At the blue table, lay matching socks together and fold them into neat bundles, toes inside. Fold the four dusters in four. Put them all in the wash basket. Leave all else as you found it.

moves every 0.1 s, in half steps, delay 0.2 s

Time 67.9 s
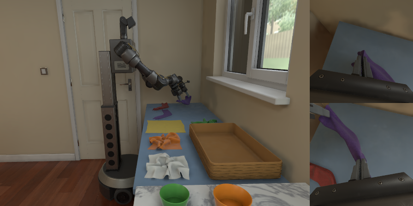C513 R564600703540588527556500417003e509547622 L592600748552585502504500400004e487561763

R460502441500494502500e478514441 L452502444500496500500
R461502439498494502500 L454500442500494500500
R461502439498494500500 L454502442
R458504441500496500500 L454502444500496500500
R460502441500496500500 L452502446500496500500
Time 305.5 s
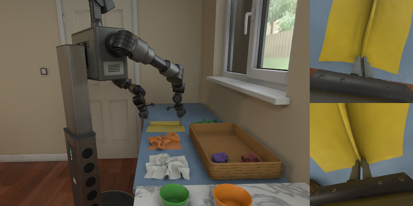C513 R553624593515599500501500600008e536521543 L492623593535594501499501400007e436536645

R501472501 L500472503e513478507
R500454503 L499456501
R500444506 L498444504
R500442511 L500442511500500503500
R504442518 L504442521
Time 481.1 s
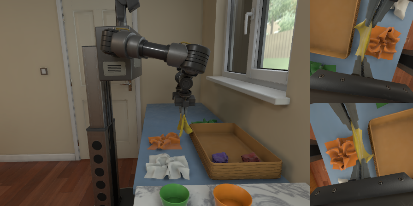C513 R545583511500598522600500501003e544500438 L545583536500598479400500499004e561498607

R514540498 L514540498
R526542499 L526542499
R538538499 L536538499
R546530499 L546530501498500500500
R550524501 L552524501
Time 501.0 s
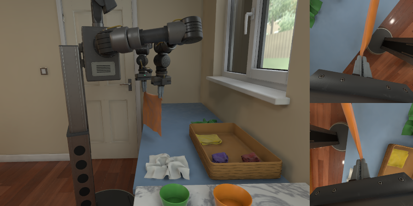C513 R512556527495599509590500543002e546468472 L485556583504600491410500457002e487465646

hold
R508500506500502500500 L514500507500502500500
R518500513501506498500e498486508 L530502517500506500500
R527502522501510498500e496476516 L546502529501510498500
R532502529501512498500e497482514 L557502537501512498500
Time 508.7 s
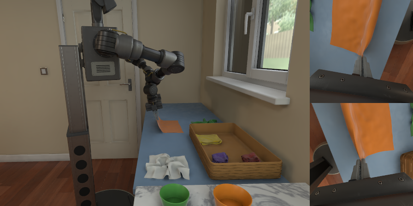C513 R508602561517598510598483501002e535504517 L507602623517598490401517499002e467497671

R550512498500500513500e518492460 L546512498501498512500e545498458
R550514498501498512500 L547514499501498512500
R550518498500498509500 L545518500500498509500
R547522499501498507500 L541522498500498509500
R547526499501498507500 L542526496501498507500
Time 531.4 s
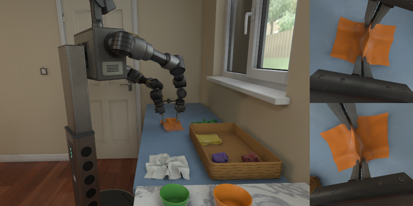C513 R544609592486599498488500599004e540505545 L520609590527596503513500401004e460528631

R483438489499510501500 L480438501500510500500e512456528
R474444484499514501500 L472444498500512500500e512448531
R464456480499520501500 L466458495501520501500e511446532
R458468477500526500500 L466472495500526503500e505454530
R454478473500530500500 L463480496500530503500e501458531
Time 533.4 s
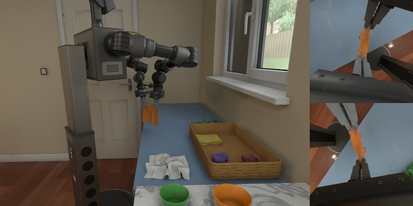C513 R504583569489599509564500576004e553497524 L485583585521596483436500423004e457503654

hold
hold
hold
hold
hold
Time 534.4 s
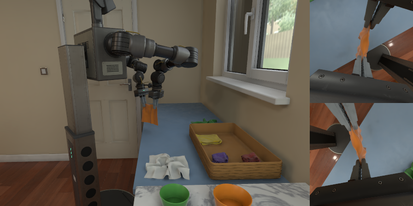C513 R503583569490599509566500575004e553497524 L485583585520596482434500425004e457503654

hold
hold
hold
hold
hold
R500484500e503474506 L499484501
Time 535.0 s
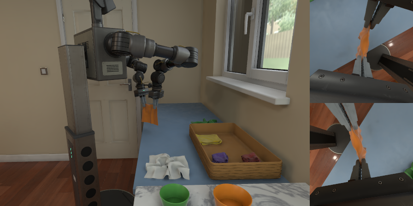C513 R503583569490599509566500575004e553497524 L485583585520596482434500425004e457503654

R500472500e505454510 L499470501
R500476500e503460508 L500476500
hold
hold
L500500500
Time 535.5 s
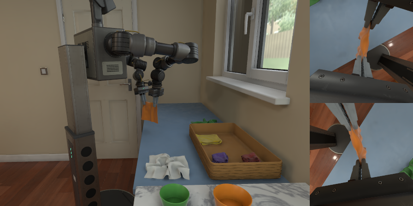C513 R503579569490599509566500575004e554491525 L485579585520596482434500424004e457500655

hold
hold
hold
hold
B500500495
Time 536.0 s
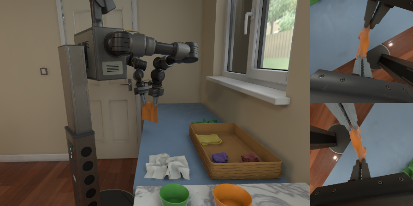C513 R503579569490599509566500575004e554491525 L485579585520596482434500424004e458500655

B501500488
B501500479
B501500472
B501500464
R501498496 B502500457
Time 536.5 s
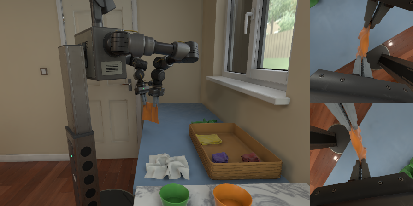C513 R505579565490599509569500573004e553491518 L487579582520596481431500427004e464500652

R500498497500502500500 B502500450
R501500498 L501500498 B502500444
B502500438
B503500434
B503500428
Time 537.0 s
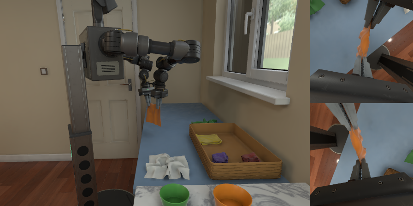C513 R510579546492599511582500557004e549491492 L496579566515596478418500443004e487500640

B503500425
B503500422
R499498497 B503500420
B503500416
B503500416
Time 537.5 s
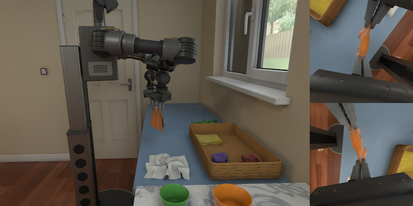C513 R511579519495599513595500531004e533491455 L504579542508596474405500468004e516500616

B503500415
B504500414
B504500417
B503500418
B503500421
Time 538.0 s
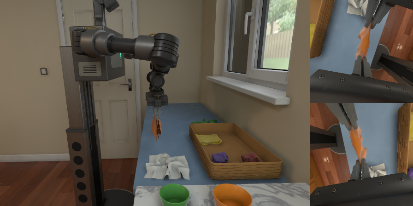C513 R505579492499599514600500503004e505491422 L504579516501596473400500496004e538500580

B503500424
B503500427
B503500432
B503500438
R501500502 B502500443
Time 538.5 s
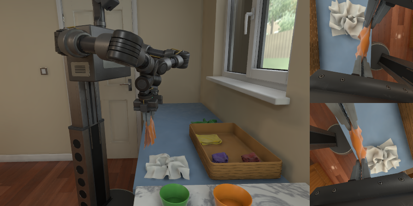C513 R489579466504599513596500473004e472491402 L496579490493596474404500527004e548500545

B502500450
B502500457
B502500463
R501500502 B501500471
B501500479
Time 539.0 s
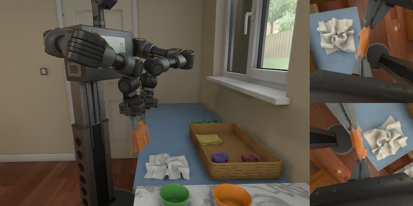C513 R477579454506599512590500456004e448491394 L488579476488596476410500544004e548500521

B500500487
R501500502 L502498503
B504500506
B512500520
R504500499 B521501535
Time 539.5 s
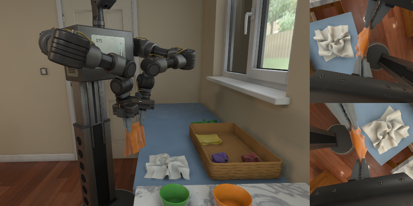C513 R474579452507599512588500452004e444491393 L485579473487596476412500548004e549500515

R511502498 L509504499501500502500 B528501548
R511502498501498502500 B534502558
R505500502 B539502566
B542502570
B543503572
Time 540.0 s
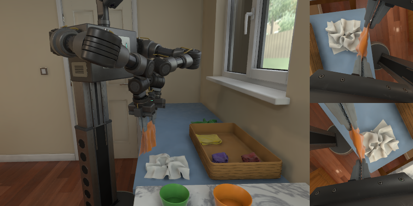C513 R502579455504599514595501470004e483491391 L509579478492596475404499530004e562500531

B540503571
B537502565
B532502553
B526501543
B517501529
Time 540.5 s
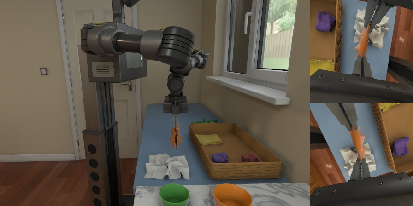C513 R537579467500599514600501495004e533491400 L538579491498596473400499505004e576500555

R494498497 B507500513
L492498497
hold
hold
hold
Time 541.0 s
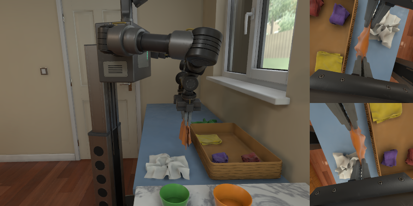C513 R543579470500599514600501500004e543491403 L543579494499596473400499500004e578500560

hold
hold
hold
hold
hold
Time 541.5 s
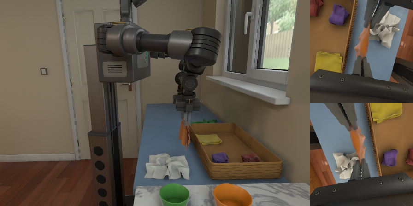C513 R543579470499599514600501500004e543491403 L543579494499596473400499500004e578500560

hold
L500500500
hold
hold
hold
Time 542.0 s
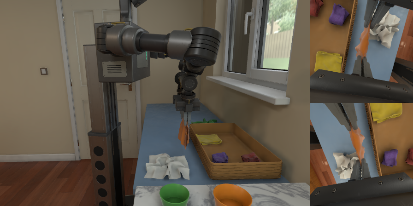C513 R543579470500599514600501500004e543491403 L542579494499596473400499500004e578500560

L500500500
hold
R500500500
hold
hold
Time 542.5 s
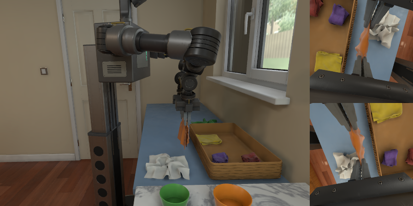C513 R543579470500599514600500500004e543491403 L542579494499596473400499500004e578500560

hold
hold
hold
hold
hold
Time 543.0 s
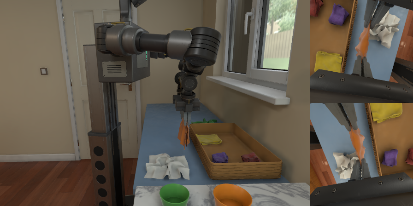C513 R543579470500599514600500500004e543491403 L542579494499596473400499500004e578500560

hold
hold
hold
R504510502 L504508502
R508520501 L508520503
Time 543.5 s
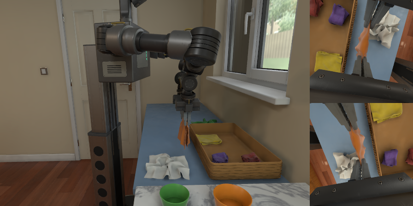C513 R543579470500599514600500500004e543491403 L542579494499596473400499500004e578500560

R513532505 L513532507
R517540506 L517538506
R523544506500498498500 L523542506500498500500
R528544503 L529544505
R534540500 L536540502
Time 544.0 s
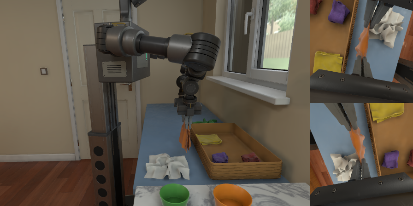C513 R546587471500599514600500500004e543497405 L546588495499596474400499500004e577506564

R540536500 L542536502
R548528501 L548526501
R550522501 L550522501
R552520501 L552520501
R552520501 L552520501
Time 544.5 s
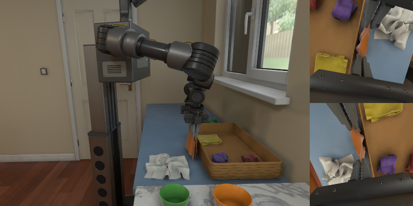C513 R556596471500599514600500501004e543502408 L556596495499596474400499499004e576511569

R550524499e511504525 L550522501e500500504
R548526499 L548526501e500500502
R548528501 L548528501
R548528499500500500500 L546530501
R546530499 L546530499
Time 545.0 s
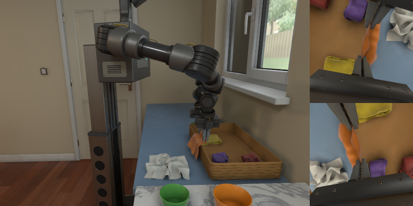C513 R571603471500599514600500501004e545504414 L571603496499596473400499499004e575511570

R546532499500500500500 L546532499
R544532501500500502500 L544532501500500502500
R542532502498500504500 L542532502500500504500
R542532500498500504500 L544530501498500504500
R544532499498500504500 L544530501498500504500
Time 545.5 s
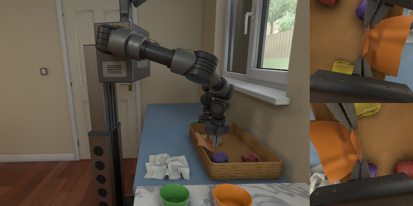C513 R582610471498599514600502501004e547509426 L581610496498596474400498500004e574515567

R542526500 L540526502
R534520500500500502500 L532520501500500502500
R526514499500500502500 L524514500500500502500
R516510498 L518510498
R508504499
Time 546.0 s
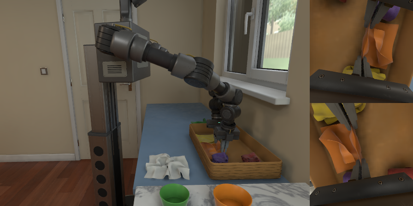C513 R592617471494599514600506500004e548514443 L592617496495596473400494500004e572518561

hold
hold
hold
hold
hold
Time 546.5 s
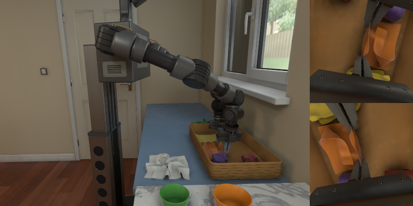C513 R593618471494599514600506500004e548515445 L593618496495596473400494500004e572518560

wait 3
R496486500 L496486500
R490472499500500498500 L490472501502498498500
R484456498500498496500 L484456500502498496500
R478446498502498496500 L478446498e517464526
R474438499 L474440499500500498500
R470440501 L472442501
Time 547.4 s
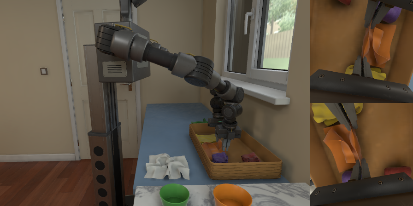C513 R591610471497599514600503501004e549509433 L590610495497596473400496499004e574513565

R468446501500500502500 L468446501
R466450501e500466462 L468450501500500502500
R470462499500500504500e501470474 L470462499500500504500
R476474498e503480486 L478472498500500504500
R486486497e501492492 L486486499
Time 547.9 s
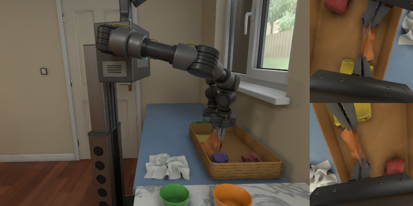C513 R583597471497599514600503501004e549500421 L583597496497596473400497499004e577506570

hold
hold
hold
hold
hold
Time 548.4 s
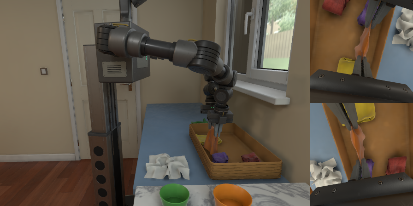C513 R581595471495599514600505500004e549499420 L581595495496596474400495499004e577505570

hold
hold
hold
hold
hold
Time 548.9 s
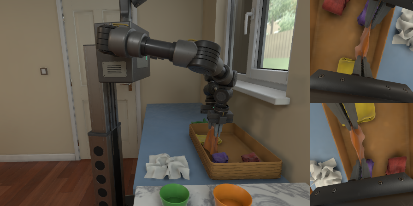C513 R581595471495599514600505500004e549499420 L581595495495596474400495499004e577505570

hold
R498500500500498502500 L498500500500500502500
R496500500499498506500 L494498501501500506500
R492498503499500512500 L490498501499500512500
R488498503500500518500 L488498501500500518500
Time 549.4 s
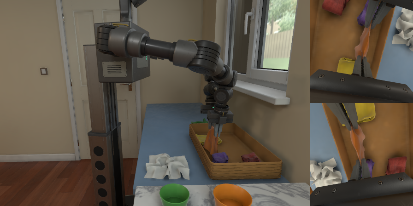C513 R581595471493599514600507501004e549499421 L580595495494596474400493499004e577505570

R490500503500500522500 L492500503500500522500
R506510501498500518500 L508508501500500518500
R528520501499500512500 L528520503499500510500
R540526502500500502500 L538530502500500502500
R542530502499500494500 L542532502499500494500
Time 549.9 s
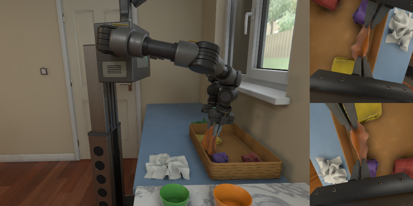C513 R580596472479597514598521501004e551500432 L580596496480594474402479499004e577507567

R540532500499500490500 L540532500501500490500
R538534498499500488500 L538534500501500490500
R536538500501500488500 L536536500501500488500
R536540500501500488500 L536540502501500488500
R532542501499500488500 L532542501501500488500
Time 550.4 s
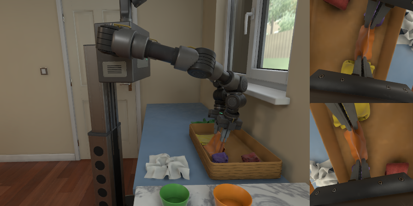C513 R591604472485598514599515501004e551507444 L591604496485595474401484499004e575510562

R530542501499500488500 L530542501499500488500
R524540500499500488500 L524538502499500488500
R520534500499500490500 L518532500499500490500
R514524499499500494500 L512522499
R510516501500500496500 L508516501502498496500
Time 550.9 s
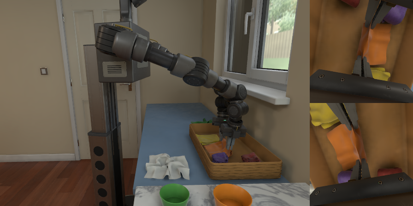C513 R599615472494599514600506501004e547516455 L598615496494596473400494499004e572516558

R506508499 L506508501
R502504500500500498500
L500500500
hold
hold
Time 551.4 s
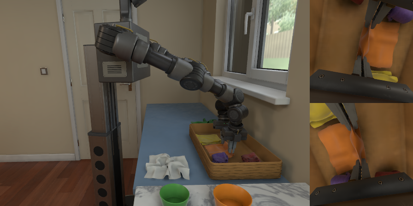C513 R600618472497599514600503500004e546518458 L600618496497597474400497499004e571517556

hold
R502494498500500498500 L500494500500500498500
R502488498500500496500 L502486500500500496500
R500482498502500496500 L502478500499500494500e512480517
R502474500501500494500e512480438 L504474500499500494500
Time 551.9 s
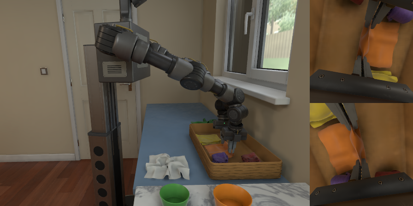C513 R601616472498599513600501500004e547517455 L600616496499596474400499499004e572517558

R510468501501500490500e510482439 L508472499499500492500
R518470500501498488500 L516474500501500490500
R524486502501498490500 L522486502501502490500
R526502501499500492500 L526500503501502492500
R524516502499500494500 L526516501499500494500
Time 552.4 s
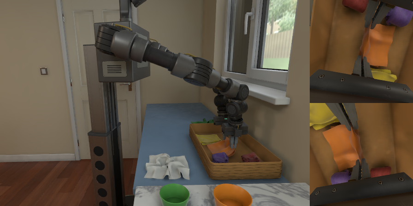C513 R604611471506599514600494501004e549513444 L603611496506596474400506499004e574512561

R518526500 L520524500
R514530499500502496500e486528562 L512526501500500498500
R512520501e485526550 L510520501
R510512501500500496500 L508516499500500498500
R508508499 L506510499
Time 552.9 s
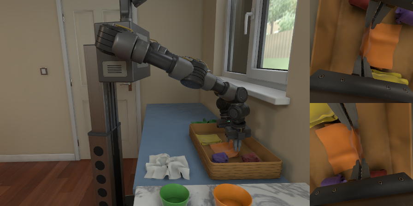C513 R608616472509599514600491500004e546518458 L608616496509596474400509499004e572515557

R504506500
L500502500
hold
L498500500500500498500
hold
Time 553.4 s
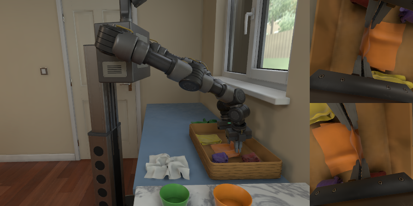C513 R609617472510598514599490500004e545520459 L609618496509596474400509499004e571516556

hold
R492490497500500502500e513480467 L492486499500500502500
R480474498500500504500e526460425 L482470500500500504500
R472452499501500506500e526444397 L472452499501500506500
R462440500501498506500 L462444500501500506500
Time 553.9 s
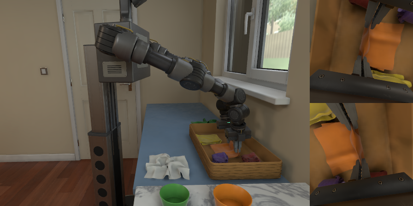C513 R607615472509599514600491500004e548516452 L607615496508596473400509499004e573514558

R454430499501500508500 L452434499501500508500
R446428502501500508500 L448432501501500508500
R444428500499500508500 L446432500499500508500
R444430500499498508500 L444432500499500508500e513460529
R444432500501500508500 L444432500e512458521
